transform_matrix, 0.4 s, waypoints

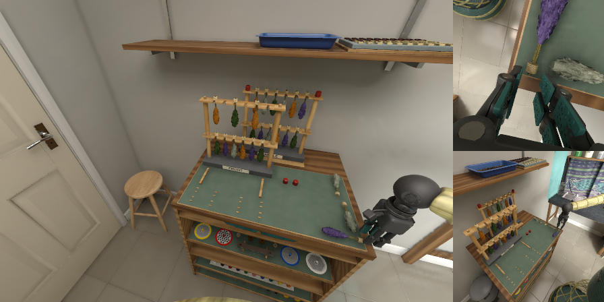R 540 -401 56, 0 0 -100, 100 -6 0, 28. Camera 135 17 647, 78 17 -60, 21 -98 0
matrix: 0.058 0.998 -0.002 0.540 0.998 -0.058 0.005 -0.401 0.004 -0.002 -1.000 0.056; gripper: 0.028

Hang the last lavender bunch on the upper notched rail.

matrix: 0.058 0.998 0.000 0.540 0.998 -0.058 0.004 -0.401 0.004 -0.001 -1.000 0.030
